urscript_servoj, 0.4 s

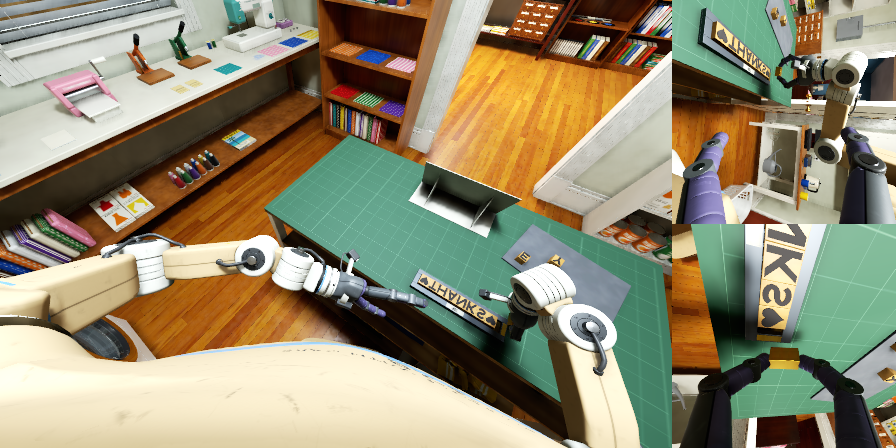R joints -5 15 5 109 -29 -104 43, 291 -421 926, 2 -38 -92, 95 -28 13, 27, tips 0 -22 145, 0 22 145. L joints 35 25 -77 106 -27 -3 -144, 230 -94 1051, -8 -94 -34, -3 -34 94, 126, tips 0 75 146, 0 -74 147. Torso joints 685. Base. Head 10 55. Camera 84 11 1543, 56 10 -82, 17 -98 0
servoj([-0.0836, 0.2651, 0.0794, 1.8942, -0.5144, -1.8162, 0.7573]) # right
rq_move(200) # right
set_thumb([0.000, -0.022, 0.145]) # right
set_index([0.000, 0.022, 0.145]) # right
servoj([0.6171, 0.4438, -1.3518, 1.8456, -0.4778, -0.0525, -2.5058]) # left
rq_move(0) # left
set_thumb([0.000, 0.075, 0.146]) # left
set_index([0.000, -0.074, 0.147]) # left
set_torso([0.685])
set_base([0.000, 0.000, 0.0000])
set_head([0.1747, 0.9594])

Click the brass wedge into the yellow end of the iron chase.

servoj([-0.0635, 0.2576, -0.0003, 1.8590, -0.4532, -1.8817, 0.9167]) # right
rq_move(230) # right
set_thumb([0.000, 0.003, 0.134]) # right
set_index([0.000, -0.014, 0.127]) # right
servoj([0.6161, 0.4444, -1.3522, 1.8484, -0.4770, -0.0553, -2.5065]) # left
set_head([0.1732, 0.9592])
